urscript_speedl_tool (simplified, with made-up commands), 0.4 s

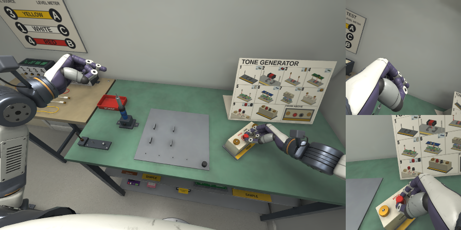R 312 516 320, -68 69 24, 32 -1 95, 6, tips 16 32 124, 16 62 126, 7 44 66, -10 42 59, -22 41 53. L -211 242 384, 83 35 43, 35 28 -89, 0, tips 21 -43 81, 18 -44 123, 7 -44 74, -10 -40 66, -22 -39 60. Base. Camera 1447, 0 76 65, 100 0 0

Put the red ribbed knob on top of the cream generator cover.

right: speedl(in_tool([0.000, 0.000, 0.000, 0.00, 0.00, 0.00]), a=5)
right: rq_move(228)
right: set_thumb([0.000, -0.024, 0.004])
right: set_index([-0.002, 0.022, 0.003])
right: set_middle([0.000, 0.000, 0.000])
right: set_ring([0.000, 0.000, 0.000])
right: set_little([0.000, 0.000, 0.000])
left: speedl(in_tool([0.000, 0.000, 0.000, 0.00, 0.00, 0.00]), a=5)
left: rq_move(255)
left: set_thumb([0.000, 0.000, 0.000])
left: set_index([0.000, 0.000, 0.000])
left: set_middle([0.000, 0.000, 0.000])
left: set_ring([0.000, 0.000, 0.000])
left: set_little([0.000, 0.000, 0.000])
set_base([0.000, 0.000, 0.000])
